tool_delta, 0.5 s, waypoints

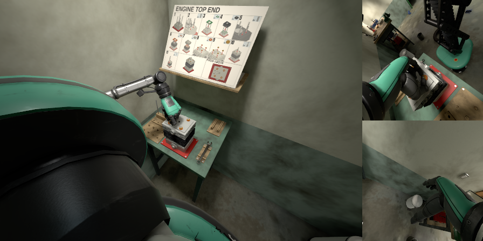R 577 148 -108, 0 100 0, 68 0 73, 96, tips 15 -12 123, 21 106 124, 4 106 125, -13 107 122, -28 104 102. L -59 453 434, -3 100 4, -60 -5 80, 2, tips 18 -34 107, 18 -57 107, 7 -45 63, -10 -43 56, -22 -42 51. Base. Head 43 45. Camera 641, 0 71 70, 100 1 0

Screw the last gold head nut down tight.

R500500500 L501499500500496587498t500494498i501506497r500500500l500500500 B500500500
